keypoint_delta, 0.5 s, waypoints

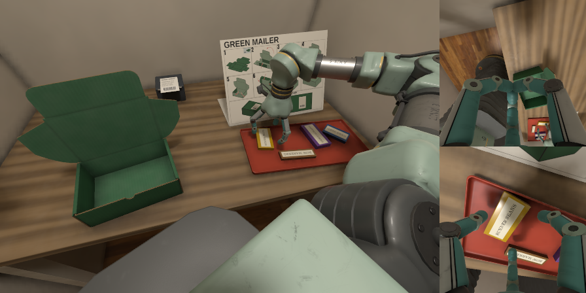R 178 454 472, 1 100 0, 100 -1 -2, 92, tips 0 -54 147, 47 27 147, -47 27 147. L -480 186 150, 0 100 0, -55 0 84, 0, tips 0 8 133, 7 -4 133, -6 -4 134. Base. Head -36 49. Camera 1302, 0 75 66, 100 0 0

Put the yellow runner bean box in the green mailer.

R500530500496499501505499501t500500500i500500500m500500500 L500500500t500498498i496502497m505503497 B500500500 E501500
